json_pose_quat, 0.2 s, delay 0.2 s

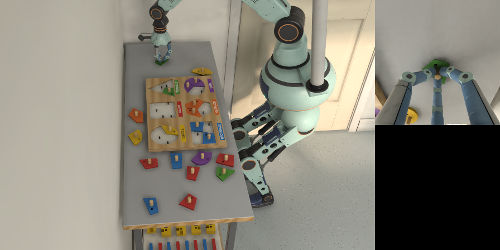R 490 -208 774, 0 -1 -100, -52 -85 1, 10, tips 0 -13 147, 12 7 147, -11 6 147. Base. Camera 568 1567 1952, -9 -74 -67, -99 11 1
{"arm": {"position": [0.490, -0.208, 0.774], "rotation": [0.003, 0.962, -0.272, 0.001], "gripper": 0.010, "thumb": [0.000, -0.013, 0.147], "index": [0.012, 0.007, 0.147], "middle": [-0.011, 0.006, 0.147]}, "base": [0.000, 0.000, 0.000]}

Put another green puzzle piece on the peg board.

{"arm": {"position": [0.490, -0.208, 0.793], "gripper": 0.000, "thumb": [0.000, -0.006, 0.144], "index": [0.004, 0.003, 0.142], "middle": [-0.003, 0.001, 0.143]}}
